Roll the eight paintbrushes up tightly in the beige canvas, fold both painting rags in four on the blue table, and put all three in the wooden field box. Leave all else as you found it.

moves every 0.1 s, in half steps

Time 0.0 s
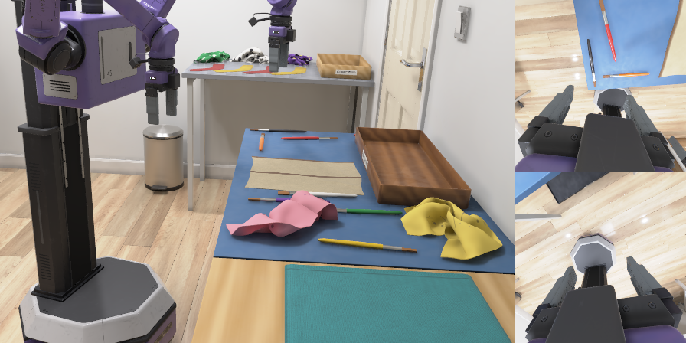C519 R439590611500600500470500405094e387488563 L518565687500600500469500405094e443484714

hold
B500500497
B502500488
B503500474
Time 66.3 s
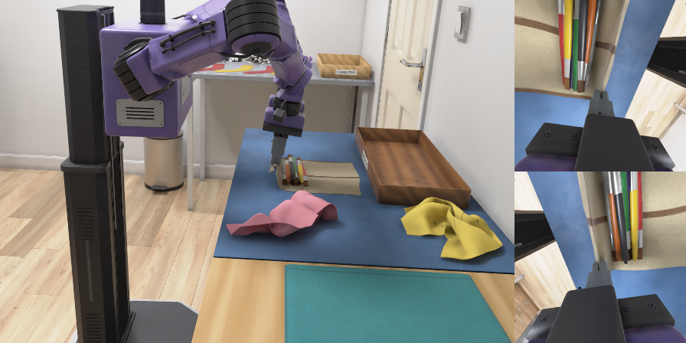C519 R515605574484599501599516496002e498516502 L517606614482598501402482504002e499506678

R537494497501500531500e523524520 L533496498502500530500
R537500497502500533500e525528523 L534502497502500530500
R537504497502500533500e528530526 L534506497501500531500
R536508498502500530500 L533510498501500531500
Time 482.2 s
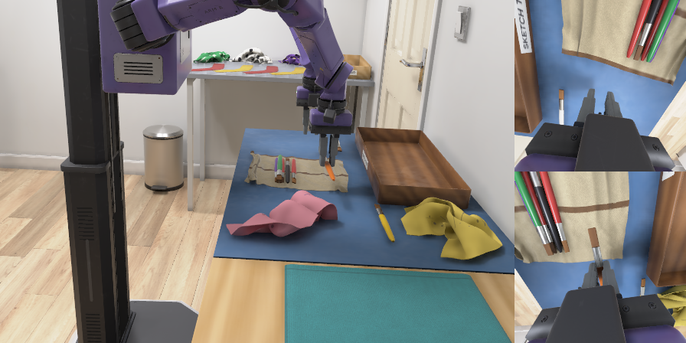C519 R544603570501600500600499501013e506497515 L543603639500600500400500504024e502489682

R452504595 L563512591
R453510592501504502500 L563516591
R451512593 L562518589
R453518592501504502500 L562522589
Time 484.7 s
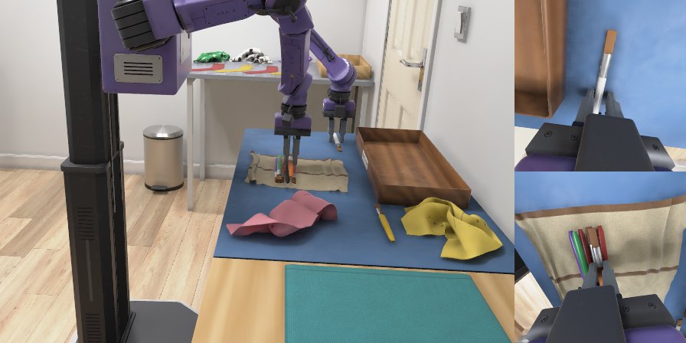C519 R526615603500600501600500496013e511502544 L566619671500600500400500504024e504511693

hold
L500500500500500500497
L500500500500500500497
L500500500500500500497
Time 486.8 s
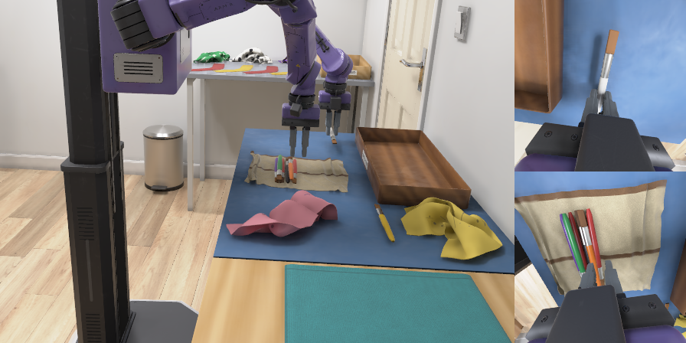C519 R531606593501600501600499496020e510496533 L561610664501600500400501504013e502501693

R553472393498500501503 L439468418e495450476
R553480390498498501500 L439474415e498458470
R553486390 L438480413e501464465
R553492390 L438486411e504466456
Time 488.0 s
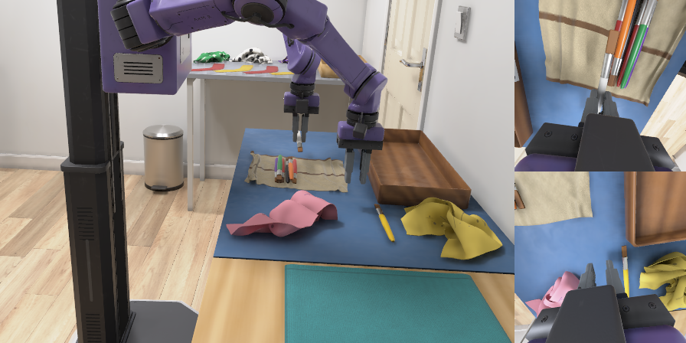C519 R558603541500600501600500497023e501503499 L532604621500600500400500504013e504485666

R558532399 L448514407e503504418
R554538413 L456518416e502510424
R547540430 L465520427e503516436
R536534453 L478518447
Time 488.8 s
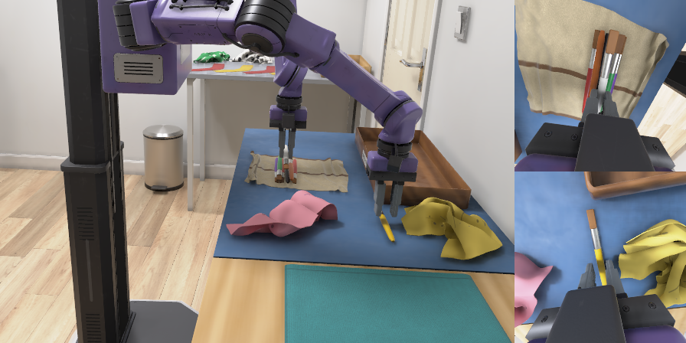C519 R572613520500600500600500498023e503515499 L522609599500600500400500504013e505488649

R500500500500498500500
hold
hold
hold
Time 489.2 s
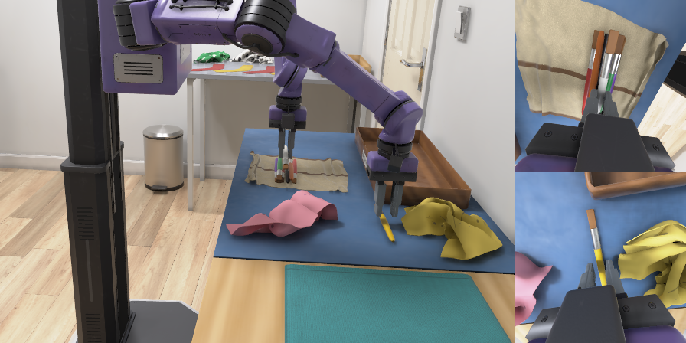C519 R572613520500600500600500499023e503515499 L522609599500600500400500504013e505488649

R500510500 L500506500
R500520500 L500512500
R500530500 L500518500
R500530500 L501518502
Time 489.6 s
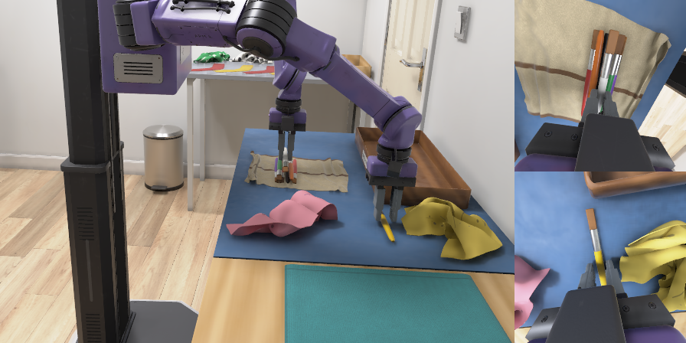C519 R572617520500600500600500499023e504517499 L522611599500600500400500504013e505490648

R500522500 L501514502
hold
hold
hold
R500500500500500500497 L499500498500500500508
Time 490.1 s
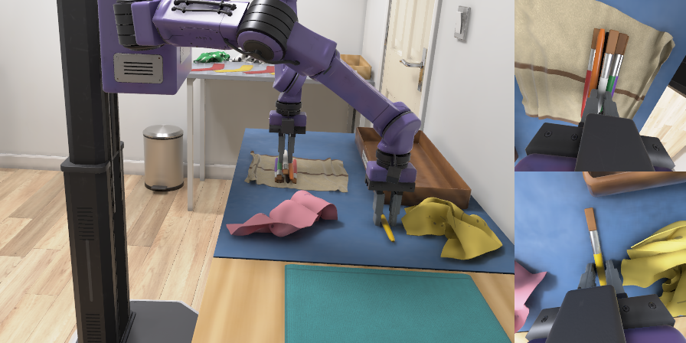C519 R572619520500600500600500499023e504518500 L522613599500600500400500504013e506491648

hold
R501500502500500500497
hold
R498498501500500500497
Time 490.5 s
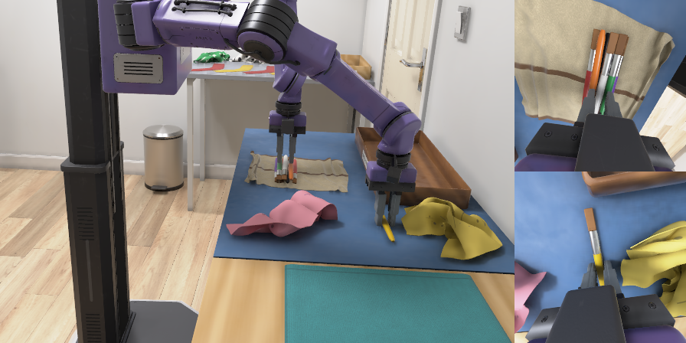C519 R572619520500600500600500499017e504518500 L522613599500600500400500504021e506491647

hold
R500498500500500500497
hold
R500500500500500500497
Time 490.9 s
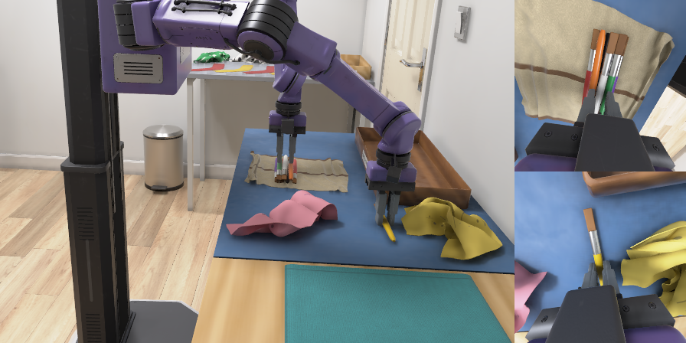C519 R572619520500600500600500499013e504518500 L522613599500600500400500504021e506491647

R500500500500500500497
R500500500500500500497
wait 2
R496492501 L498488504
R490482504 L496474511498500501500
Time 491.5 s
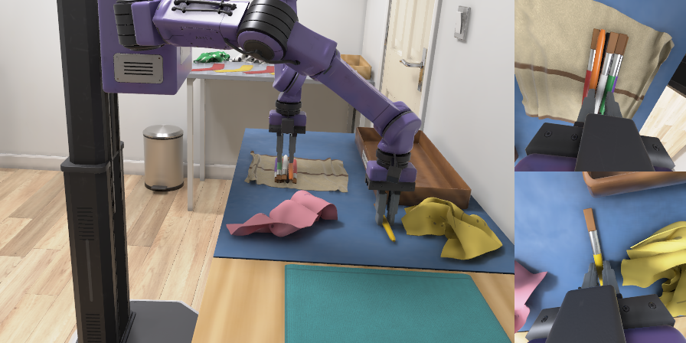C519 R572618520500600500600500499013e504518500 L522612599500600500400500504021e506490648

R479464513500502500500 L487460527495500504500
R466452527 L477454547495500507503
R453444549e479446479 L467458563495500507500
R443446568e480448483 L461468574495500507500
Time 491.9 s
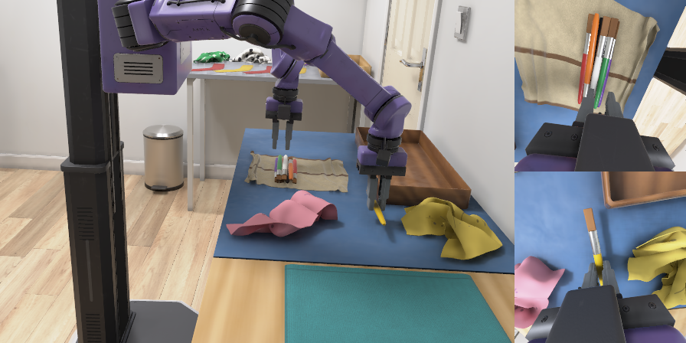C519 R566610525500600500600500498013e502511497 L518605607497600497400497504024e504484656

R439454582 L458482579495500507500
R438462591 L456492581495500507503e484480573
R438470596 L456500581497500505500e484486570
R439476601500502500500 L456506581498500507500e484490567
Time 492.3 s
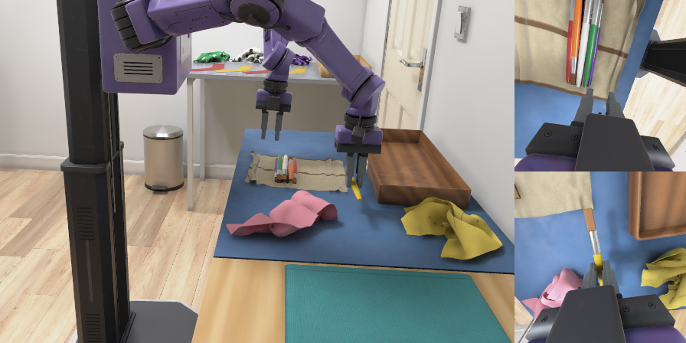C519 R556604540501600500600499498013e500503497 L511603621494600494400494504027e500480669

R439482601 L458512579498500507500
R440486602 L461516577495500507503
R440492602 L467516563497500505500
R442494604e520480554 L477514547
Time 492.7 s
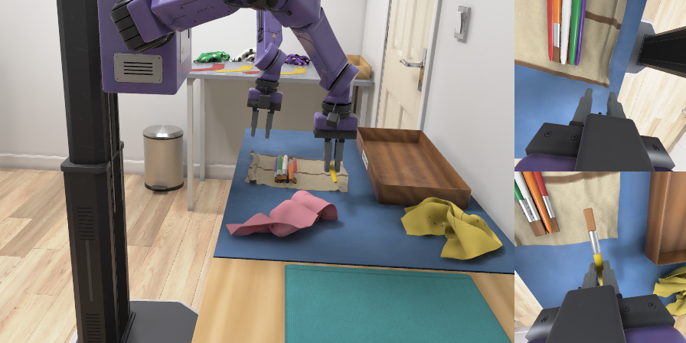C519 R545602557501600500600499497013e502496504 L504606633490599492401491505030e498479679

R443498602501500502500e520486554 L488510526500500503500
R443502602
R443506602
R445510604501502502497
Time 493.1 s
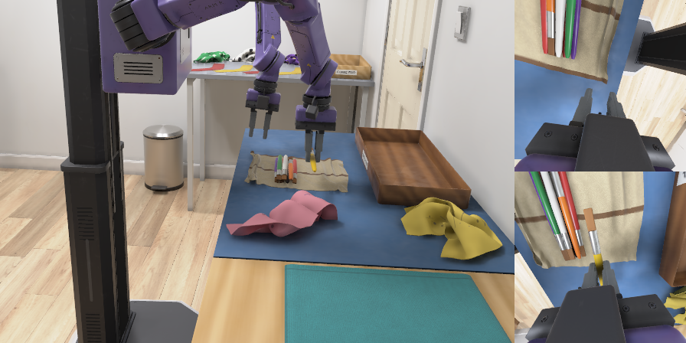C519 R536602574500600500600500497013e506494515 L503607635489599492401490504030e497480681

R445514604e521500582
R446520603e518506582
R451524590e516512576
R459526575e512514569
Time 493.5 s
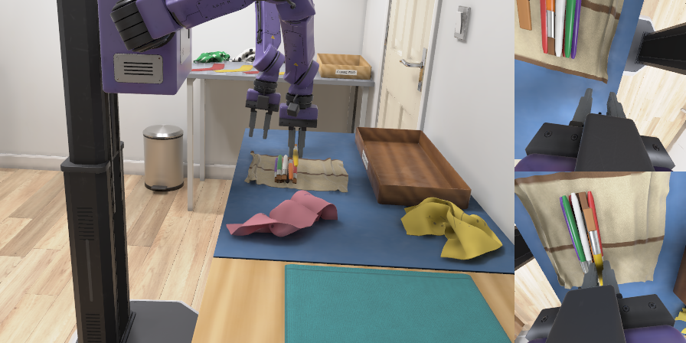C519 R527606591500600500600500496013e509494529 L503607635489599492401490504030e497480681

R471522555e509514550
R482518534e506512534
R492510518e503508516
R495506507
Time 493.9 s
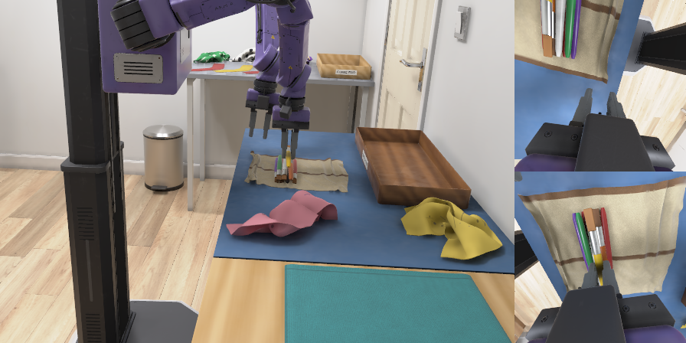C519 R524609597500600500600500496013e510496537 L503607635489599492401490504030e497480681

hold
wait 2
R494502500
R487504501
R484508500
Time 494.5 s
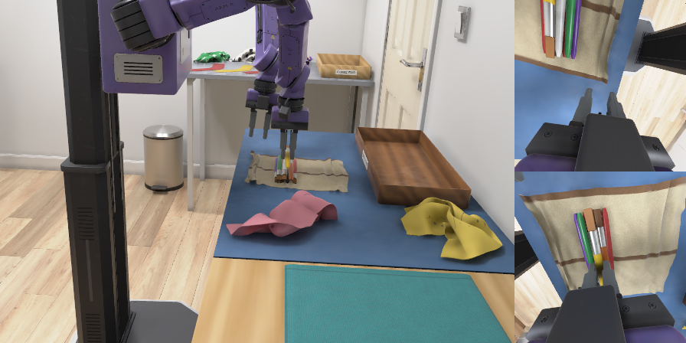C519 R523609597500600501600500496013e510496537 L503607635489599492401490504030e497480681

R483512502
R487516501
R490518501
hold
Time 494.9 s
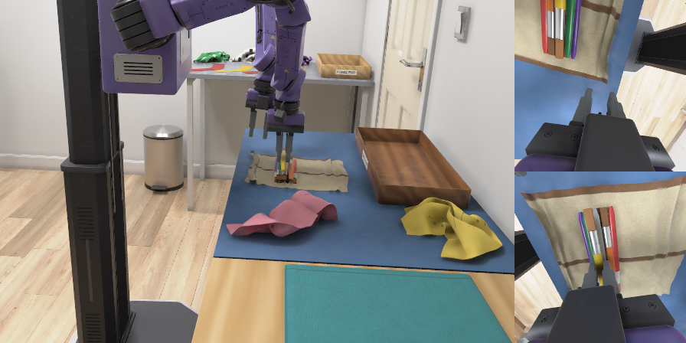C519 R520612597500600501600500496013e510497539 L503607635489599492401490504030e497480681

hold
R500502500
hold
R500500500
hold
R500500500500500500508
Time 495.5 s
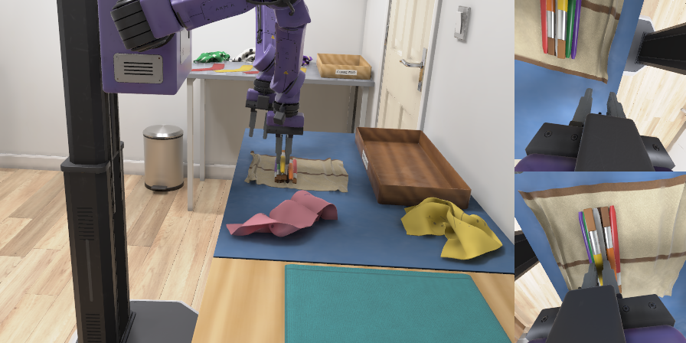C519 R520612597500600501600500496013e510497539 L503607635489599492401490504030e497480681

hold
hold
hold
hold
hold
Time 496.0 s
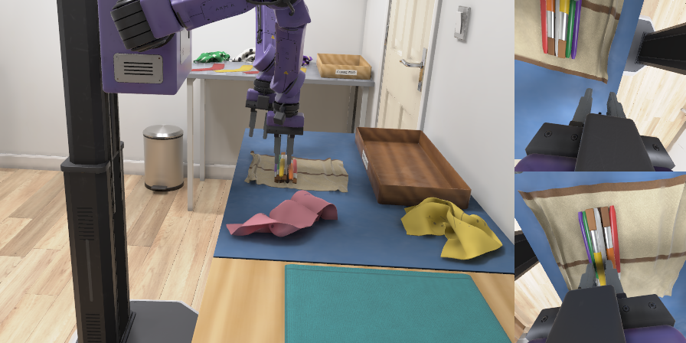C519 R520613597500600501600500496021e510497539 L503607635489599492401490504030e497480681

R499490498
R495480497
R485470489500500503500
R473464481
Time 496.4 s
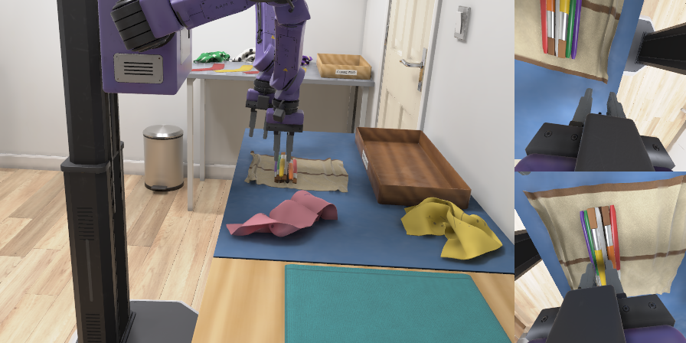C519 R519610596500600501600500496021e509495538 L503607635489599492401490504030e497480681

R462468472501500504500e488472465
R456474464501500504504e487472464 L499500498
R450486461e488478468 L497502487502500499500
R449494460498500504504e489480472 L496506474504500499500
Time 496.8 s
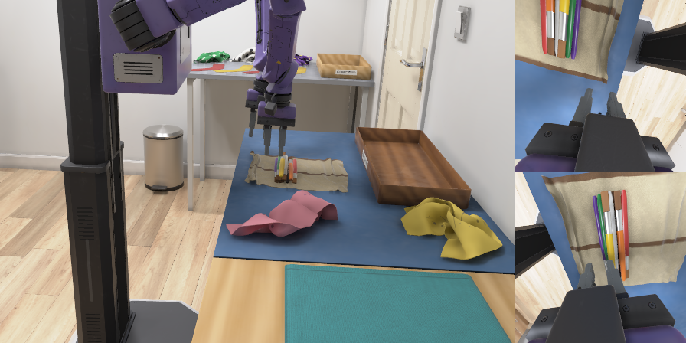C519 R513605591498600501600502496025e507490532 L503607634490599492401490504030e498480680

R447502461498500504500 L497512460506500498500
R449510460500500506500 L496516450507500496500
R453520461 L495518446509500495500
R457528466501500504503 L494516444509500495500
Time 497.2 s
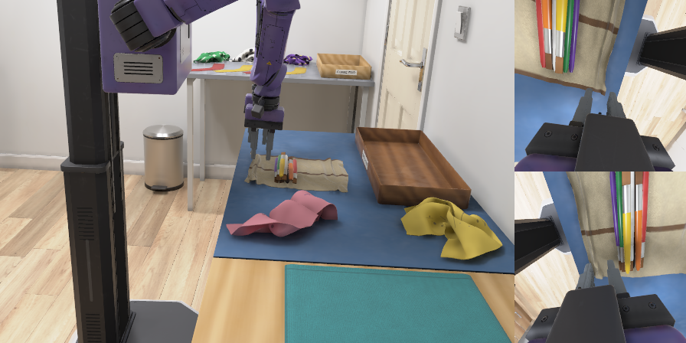C519 R505606585496600501600504496027e506488529 L503609628491599495400491504030e501480667

R468530475500500503500 L496514450507500496500
R480526486500500503500 L496512459506502498500
R492518494 L499508474
L498504489
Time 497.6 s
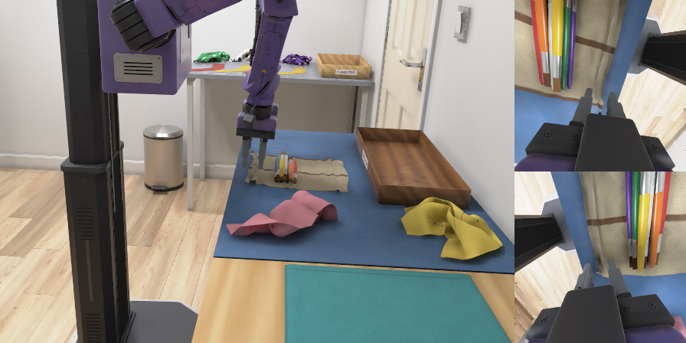C519 R500611581494600501600506496030e507489530 L502611620493600500400493504030e502481656

hold
L499500498
hold
hold
R498504501500500500497 L499506498500500497497
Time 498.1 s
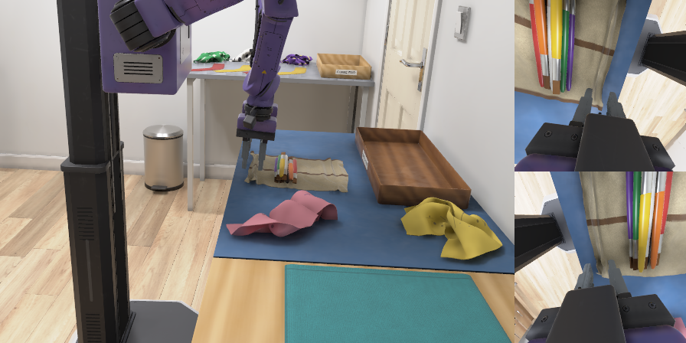C519 R500611581494600501600506496030e507490530 L502611619493600500400493504030e502481655

R495510504500500497500 L496510498e500502482
R493518504499500496496 L495518497500500494500e497504463
R493522504499500493500 L495522497499500493497
R493524504499500493500 L496526498499500493500
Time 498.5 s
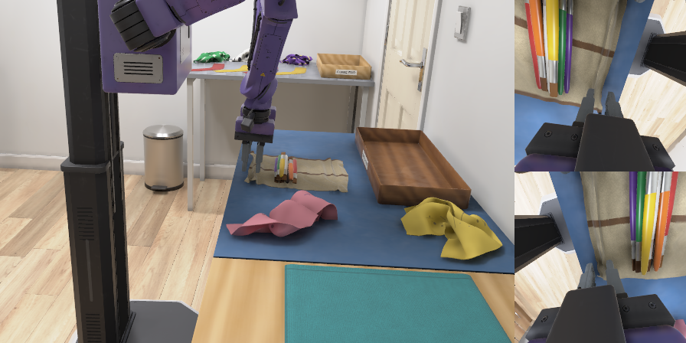C519 R499614582496600501600504496024e507490533 L501614619496600500400496504024e501481650

R495524504499500493500 L496524498499500493497e491504447
R497524503500500494500 L496522498e494508457
R500520503500500494500 L496518498499500496500e497508469
L499512498e499506480
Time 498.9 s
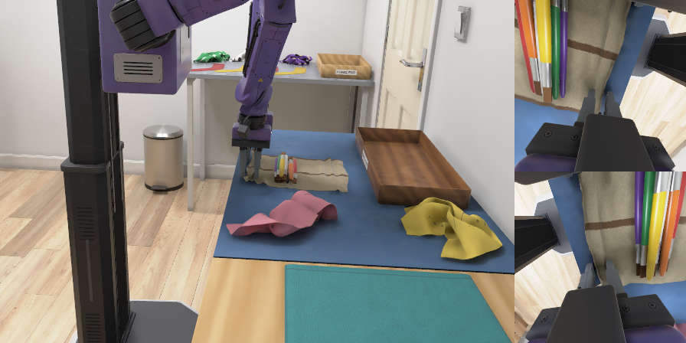C519 R498618582499600500600501496024e508492538 L501618618499600500400499504021e500482642

R500506500 Le498504491
hold
hold
hold
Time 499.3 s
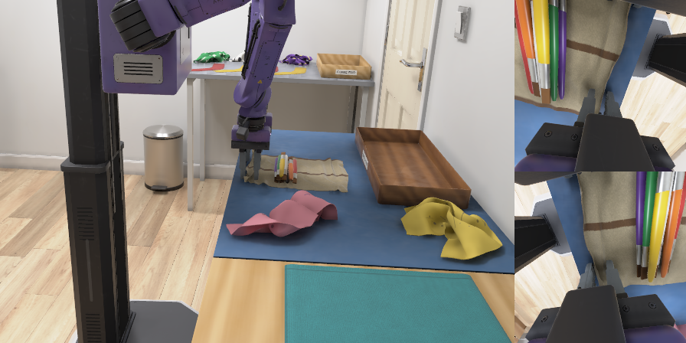C519 R498619582500600501600500496024e508492538 L501619618500600500400500504021e500483641

hold
R503500500500500500496 L503500500500500500496e505502506
R504500499 L504500499e509504513
R507500499500500500496 L506500500500500500496e509506516
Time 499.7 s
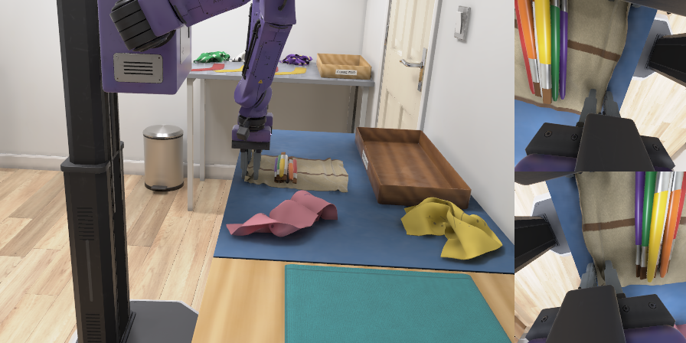C519 R499619582500600500600500496018e508492538 L501619618500600500400500504013e500483642

R507500499500500500496 L506500500e506504513
R507500499500500500496 L506500500500500500497e504504510
R507500499500500500496 L504500499e502504506
R506500500500500500497 L503500500500500500497e502502506
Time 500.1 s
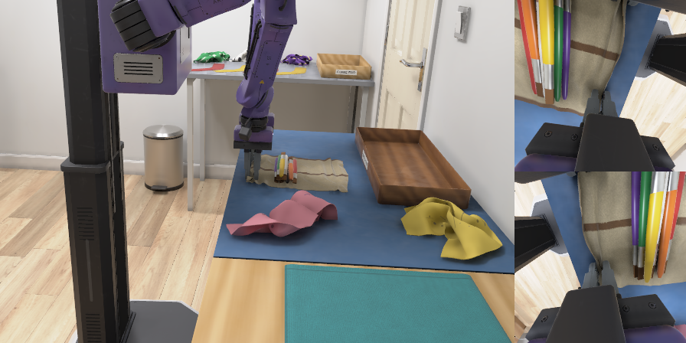C519 R500619582500600501600500496011e508493538 L502619618500600500400500504004e501484644

R503500500500500500497 Le501502502
L500500500500500500497
R500500500500500500497
hold
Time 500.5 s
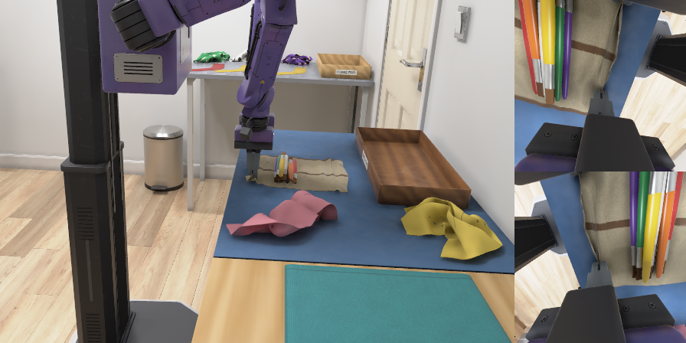C519 R500619582500600501600500496003e509493538 L502619618500600500400500504002e501484644

hold
R500494500 L500496500
R500488500 L500490500502500499506
R500476500 L500476500
R503466500e490478479 L503464500500500500500
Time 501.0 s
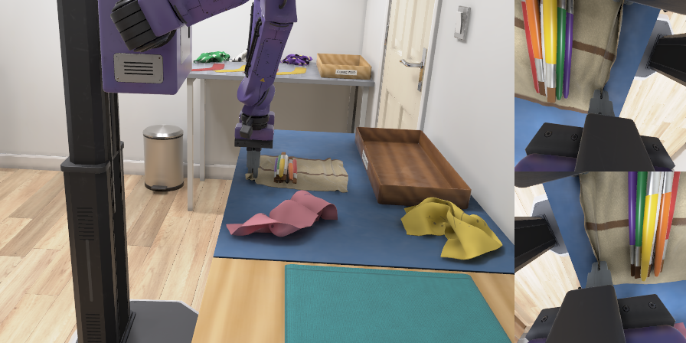C519 R500618582500600501600500496003e508491537 L502618618500600500400500504002e501482645

R511458498501500504500e488478465 L511456498498500504500
R518454500501500510500e491486450 L520456499501500510500
R526458499500500516500e494500441 L526460499502500517500
R531464499500500521500 L531464499503500521500
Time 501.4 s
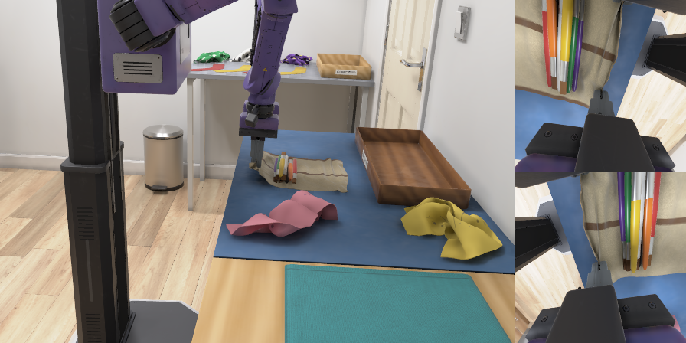C519 R503610582496600501600504496003e506488530 L505610618496600500400496504002e502481658

R536472498500500524500 L534470500501500523500
R537476497501500526500 L536476498501500526500
R537482497501500526500 L536482498501500526500
R538486498503500524500 L538488498501500526500
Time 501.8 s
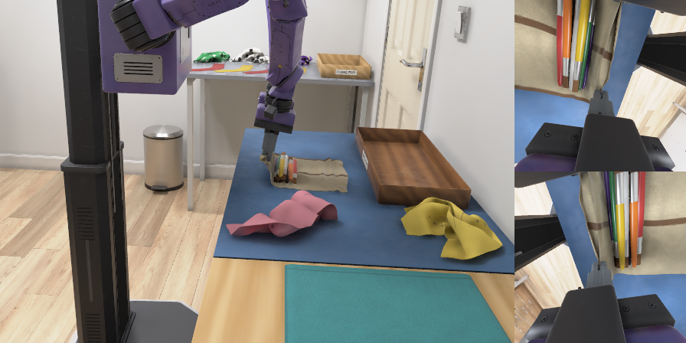C519 R509605582482598501598518496003e507493521 L511605618482598501402482504002e505487670

R540494497503500524500 L540494497500500524500
R540498497503500524500 L541500499500500524500
R540504497501500526500 L540504497501500526500
R537510497501500526500 L538510498503500524500
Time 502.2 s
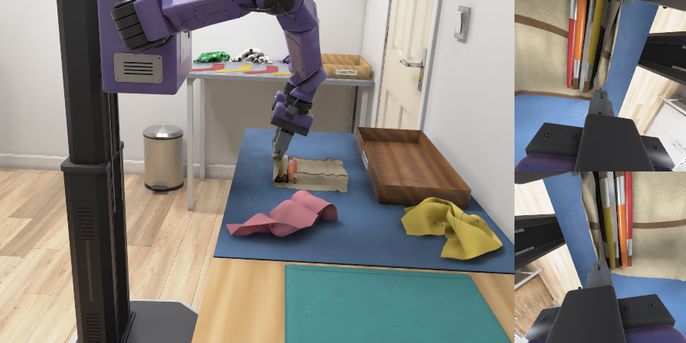C519 R516604581468595502595532496003e509500519 L517605618468595501405468504002e508495672

R533514498501500526500 L533512498503500524500
R528516499501500523500 L528516499501500523500
R526514499501500523500 L526514499501500523500
R524514500501500523500 L523514499501500523500
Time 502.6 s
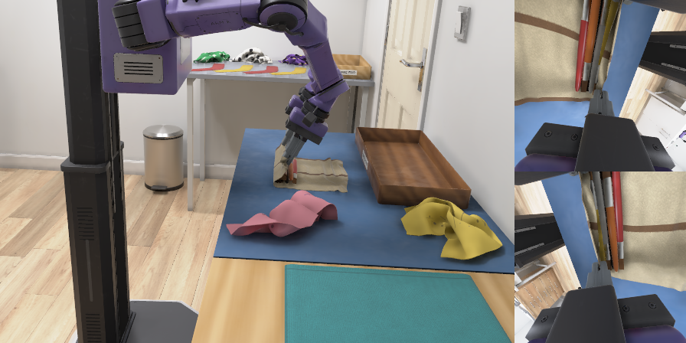C519 R521607581455589502589545496003e511508522 L523607617455589502411455504002e511504669

R523512499500500521500 L523512499501500523500
R520512499500500518500 L520512499500500518500
R514510498501500513500 L516510500501500513500
R510506499501500510500 L508506501501500507500
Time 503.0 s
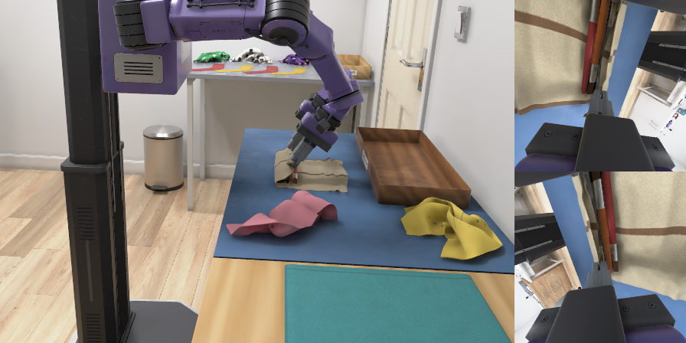C519 R525609581445584503584555496003e513514525 L526609617445584502416445504002e512512665

L503504500501500504500
hold
hold
L500500500
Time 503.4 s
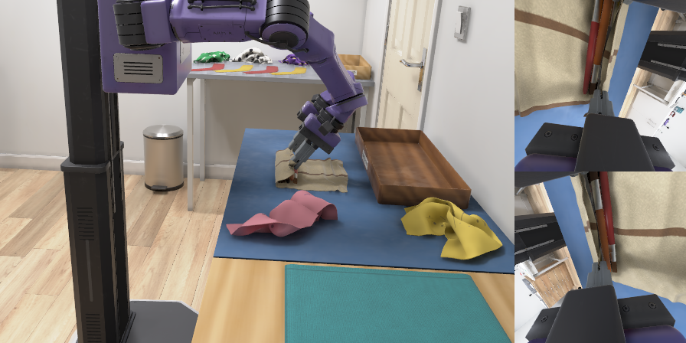C519 R525609581443582503582557497003e513516526 L527609617443582502418443504002e513513665

hold
hold
R502502499501500502500 L503500500500500503500
R506502500501500504500 L507502499501500504500
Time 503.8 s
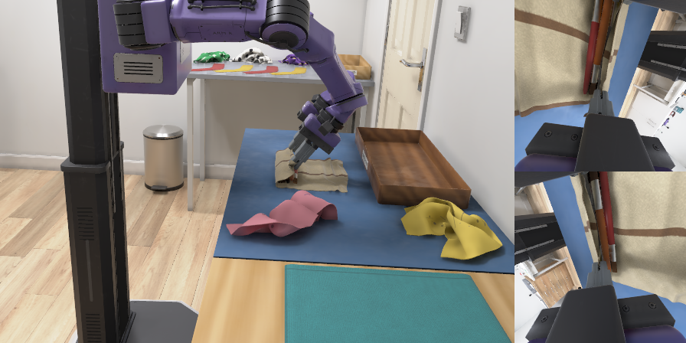C519 R525609581443582503582557497003e513516526 L527609617443582502418443504002e513513664

R510504499500500506500 L510504499501500507500
R514504498500500506500 L513504499501500507500
R514506498500500506500 L514504501500500506500
R513506499500500506500 L513506499
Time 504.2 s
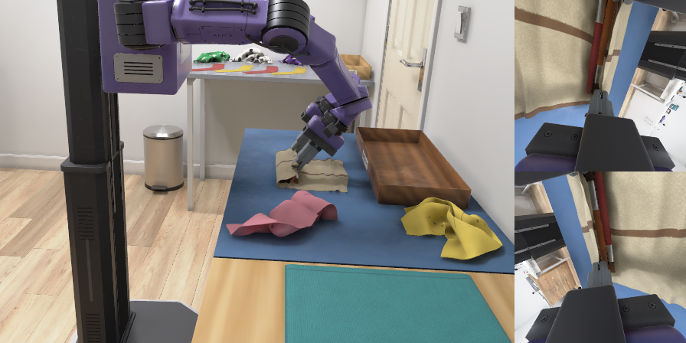C519 R527610581440580503580560497003e513518528 L529610617440580502420440503002e513516662

L509504498500500503500
L504502499
hold
hold
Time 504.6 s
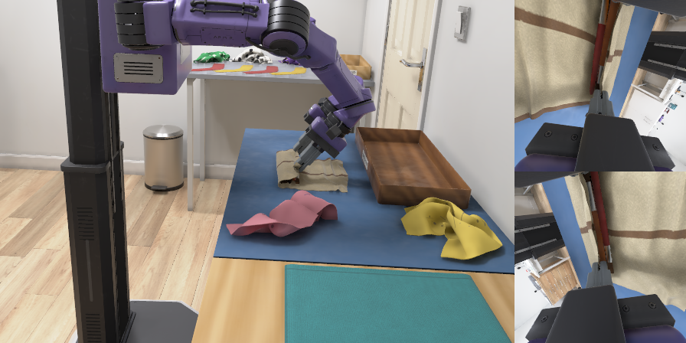C519 R528610581439579503579561497003e513520530 L530610617439579502421439503002e513518661

R500500500
hold
R500500500500500500509 L500500500500500500510
R503502500 L501502502
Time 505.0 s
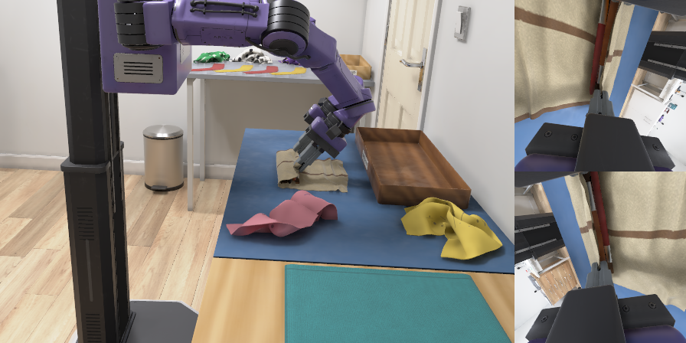C519 R528610581439579503579561496012e513520530 L530610617439579502421439503002e513518661

R504502499 L503502500
L503502500
R503502500 L504502499
R513506499 L513506499
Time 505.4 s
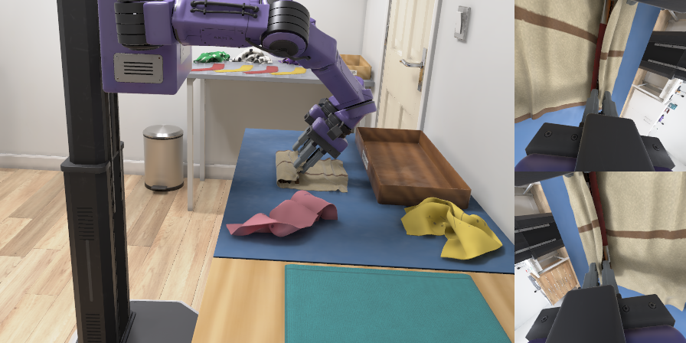C519 R529611581439579503579561496012e514520530 L531611617439579502421439503012e513519661

R524510497502500499500 L526510499
R537508497501500492500 L537508497499500493500
R541502499500500484500 L543502497500500484500
R537496500498500483500 L537496497500500482500
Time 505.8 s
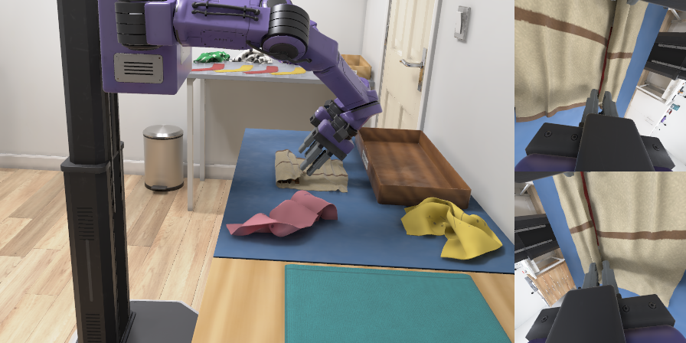C519 R534612580441581503581559497012e514522532 L536612617441581502419441504012e513521658

R530492498500500482500e501486492 L528490499500500482500
R531488497499500477500e497478481 L530488498499500477500
R537486491499500472505 L539486496499500472505e497466518
R545484490498500467500 L547486493498500467500
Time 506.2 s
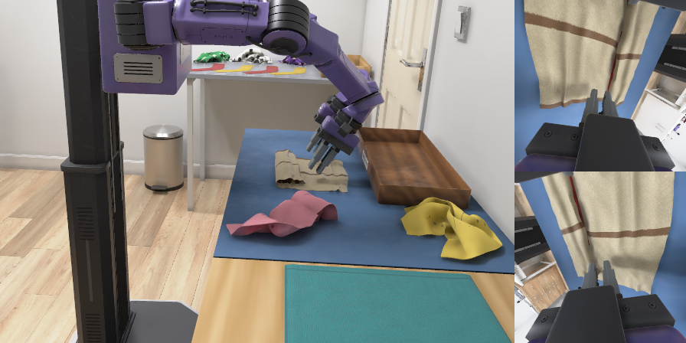C519 R539611580450587503587550496014e513518530 L541611616450587502413450504012e513517659

R548486488498500464504 L550486491497500466504
R546490486498500464500 L550490491498500464500
R547494483498500464504 L550494491498500464504
R547500483498500464500 L549500489498500464500
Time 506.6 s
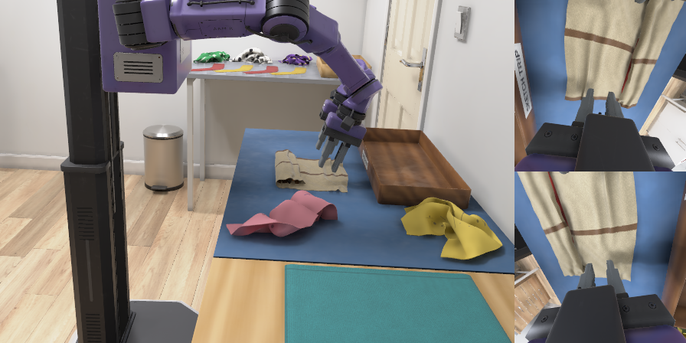C519 R548609578471596502596529496025e513512527 L550609615471596501405471504025e513511661

R543506486498500464503 L547504491498500464503
R540510489497500466500 L543510492498500464500
R536514490498500467500 L540514494497500466500
R529514493498500473500 L530514495498500473500
